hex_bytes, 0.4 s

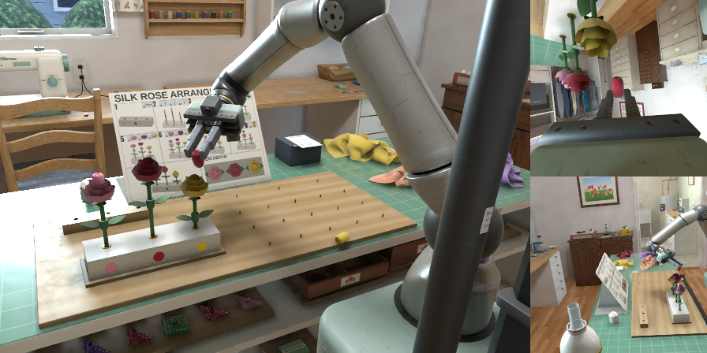R -120 280 779, -27 41 -87, 95 -2 -30, 20. Camera 526, 1 39 92, 100 -3 0

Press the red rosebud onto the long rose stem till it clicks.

60D4AA8BCA963D3859DAD
